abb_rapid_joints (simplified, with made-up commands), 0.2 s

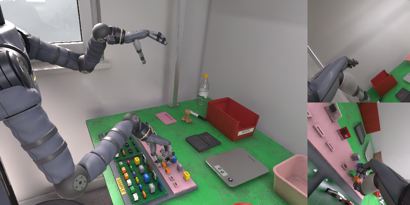R joints 16 20 -34 98 -20 -85 25, 529 -252 790, -3 -54 -84, 100 -5 0, 17, tips 15 31 124, 24 63 125, 6 63 125, -10 40 66, -21 39 59. L joints 60 13 -50 117 4 -83 47, 587 -26 1191, 64 -18 -74, -72 20 -67, 96, tips 15 12 123, 21 -106 124, 4 -106 125, -13 -107 122, -28 -104 102. Torso joints 724. Base. Camera 164 -823 1421, 42 78 -46, 89 -46 3
T_ROB_R: MoveAbsJ [16.1,19.8,-34.4,97.9,-20.3,-85.1,25.2], v10, fine, tool0;
T_ROB_R: g_MoveTo 17.0;
T_ROB_R: Set_thumb [14.8,30.8,124.0];
T_ROB_R: Set_index [23.7,62.8,125.5];
T_ROB_R: Set_middle [6.0,62.8,125.4];
T_ROB_R: Set_ring [-9.8,39.9,65.9];
T_ROB_R: Set_little [-21.3,39.1,59.3];
T_ROB_L: MoveAbsJ [59.8,13.2,-49.7,116.7,3.8,-82.6,47.0], v10, fine, tool0;
T_ROB_L: g_MoveTo 96.0;
T_ROB_L: Set_thumb [15.0,12.0,123.1];
T_ROB_L: Set_index [21.1,-105.7,124.2];
T_ROB_L: Set_middle [4.0,-106.2,125.3];
T_ROB_L: Set_ring [-12.6,-106.9,121.5];
T_ROB_L: Set_little [-28.2,-104.4,102.2];
Set_torso [724.2];
Set_base [0.0,0.0,0.0];

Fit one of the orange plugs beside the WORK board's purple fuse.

T_ROB_R: g_MoveTo 8.2;
T_ROB_R: Set_thumb [14.8,34.8,124.0];
T_ROB_R: Set_index [23.7,57.8,125.5];
T_ROB_R: Set_middle [6.0,57.8,125.4];
T_ROB_R: Set_ring [-9.9,39.8,65.8];
T_ROB_R: Set_little [-21.1,39.0,58.8];
